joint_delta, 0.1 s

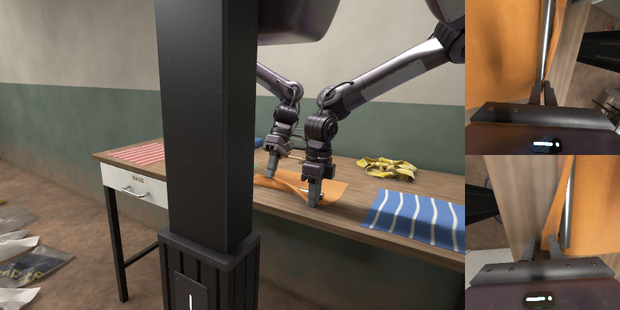R joints 56 27 -118 102 -51 -38 69, 247 -87 863, 1 0 -100, 100 0 1, 24. L joints 60 17 -106 74 -73 2 58, 302 77 889, -47 0 -88, -88 -1 47, 7. Torso joints 945. Base. Camera -460 -284 1202, 80 53 -28, 56 -83 0

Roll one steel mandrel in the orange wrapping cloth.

R498495501489497506498496 L500500500500500500500499 B500500500
